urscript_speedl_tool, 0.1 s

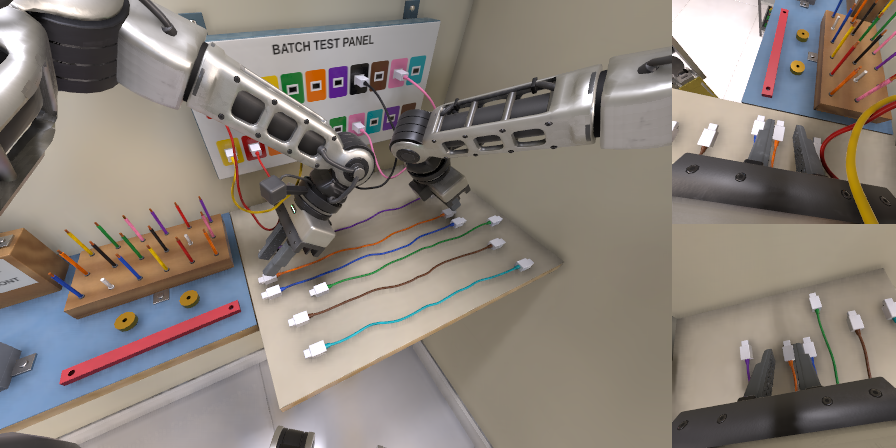R 233 350 414, 56 79 25, 41 0 -91, 26. L -110 350 257, -61 74 -28, -41 0 91, 26. Base. Head 9 46. Camera 396, 0 71 70, 100 0 0

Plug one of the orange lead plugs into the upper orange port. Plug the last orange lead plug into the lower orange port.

speedl(in_tool([-0.048, 0.000, 0.063, 0.00, 0.00, 0.00]), a=5) # right
rq_move(195) # right
speedl(in_tool([-0.050, 0.008, 0.048, 0.00, 0.00, 0.00]), a=5) # left
rq_move(195) # left
set_base([0.000, 0.000, 0.00])
set_head([0.00, 0.00])
